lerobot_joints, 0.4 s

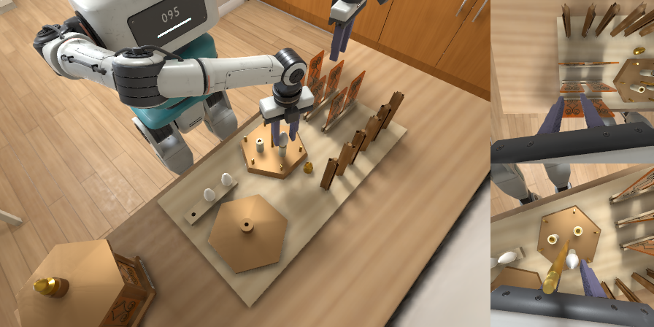R joints 102 -9 -112 71 -71 72 -82, 445 97 123, 0 0 -100, 40 92 0, 40. L joints 109 82 -100 114 96 -98 -138, 373 405 211, 0 0 -100, 18 -98 0, 40. Torso joints 367. Base. Camera 763 -265 781, -43 29 -85, 66 75 -8
{"right_j1.pos": 101.7, "right_j2.pos": -8.9, "right_j3.pos": -111.7, "right_j4.pos": 70.7, "right_j5.pos": -70.5, "right_j6.pos": 72.3, "right_j7.pos": -82.2, "right_grip.pos": 31, "left_j1.pos": 109.2, "left_j2.pos": 81.8, "left_j3.pos": -99.7, "left_j4.pos": 113.5, "left_j5.pos": 96.3, "left_j6.pos": -97.6, "left_j7.pos": -137.8, "left_grip.pos": 31, "t1.pos": 366.9, "forward.pos": 0.0, "left.pos": 0.0, "turn_left.pos": 0.0}

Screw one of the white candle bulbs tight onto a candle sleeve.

{"right_j1.pos": 98.8, "right_j2.pos": -8.7, "right_j3.pos": -108.0, "right_j4.pos": 69.7, "right_j5.pos": -74.6, "right_j6.pos": 75.2, "right_j7.pos": -134.4, "right_grip.pos": 31, "left_j1.pos": 109.1, "left_j2.pos": 81.8, "left_j3.pos": -99.8, "left_j4.pos": 113.5, "left_j5.pos": 96.3, "left_j6.pos": -97.5, "left_j7.pos": -137.8, "left_grip.pos": 31, "t1.pos": 367.5, "forward.pos": -0.1, "left.pos": 0.0, "turn_left.pos": 0.0}
